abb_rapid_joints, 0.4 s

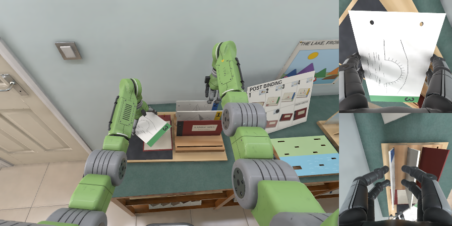R joints 3 49 29 24 135 127 -48, 688 -230 199, 0 0 -100, -100 0 0, 26, tips 18 -21 146, 18 21 147, -18 21 146, -18 -21 146. L joints -6 15 47 40 142 120 -77, 617 125 104, 8 -6 -99, 73 -68 10, 126, tips 18 79 143, 18 -80 143, -18 -80 143, -18 80 143. Torso joints 752. Base. Camera 113 -2 793, 63 -2 -78, -2 -100 0
T_ROB_R: MoveAbsJ [3.0,48.8,28.9,23.9,134.9,127.0,-48.4], vmax, fine, tool0;
T_ROB_R: g_MoveTo 26.5;
T_ROB_R: Set_thumb [18.2,-21.4,146.3];
T_ROB_R: Set_index [18.4,21.1,146.5];
T_ROB_R: Set_middle [-18.4,21.0,146.5];
T_ROB_R: Set_ring [-18.4,-21.0,146.4];
T_ROB_L: MoveAbsJ [-6.3,15.3,46.6,40.2,142.5,119.6,-77.1], vmax, fine, tool0;
T_ROB_L: g_MoveTo 126.1;
T_ROB_L: Set_thumb [18.4,79.5,143.0];
T_ROB_L: Set_index [18.4,-79.9,143.0];
T_ROB_L: Set_middle [-18.4,-80.0,142.8];
T_ROB_L: Set_ring [-18.4,79.8,142.6];
Set_torso [751.7];
Set_base [0.0,0.0,0.0];

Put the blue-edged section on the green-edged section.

T_ROB_R: MoveAbsJ [3.0,48.8,29.0,23.9,134.9,127.0,-48.4], vmax, fine, tool0;
T_ROB_R: g_MoveTo 26.2;
T_ROB_R: Set_thumb [18.2,-21.4,146.2];
T_ROB_R: Set_index [18.4,21.6,146.5];
T_ROB_R: Set_middle [-18.4,21.1,146.4];
T_ROB_R: Set_ring [-18.4,-21.1,146.4];
T_ROB_L: MoveAbsJ [-8.3,23.6,41.7,30.1,141.7,116.1,-100.0], vmax, fine, tool0;
T_ROB_L: Set_thumb [18.4,56.5,149.7];
T_ROB_L: Set_index [18.4,-40.9,151.7];
T_ROB_L: Set_middle [-18.4,-43.2,151.5];
T_ROB_L: Set_ring [-18.4,41.4,151.2];
Set_base [0.1,0.1,0.0];
